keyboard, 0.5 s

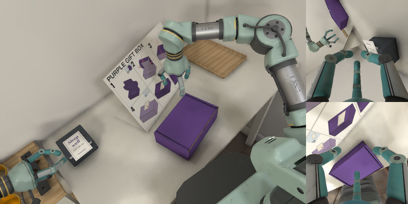R 19 629 615, 3 100 5, 95 -1 -30, 87, tips 0 -52 147, 45 26 147, -44 26 147. L -407 644 320, 64 41 65, -30 91 -28, 23, tips 0 20 147, 17 -10 147, -17 -10 146. Base. Camera 798, -10 76 64, 99 13 0

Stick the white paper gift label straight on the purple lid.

R> d9 w5 e2 x23 thumb 0 12 0 index -11 -6 0 middle 11 -6 0 L> d5 f11 s1 i2 q5 j2 x1
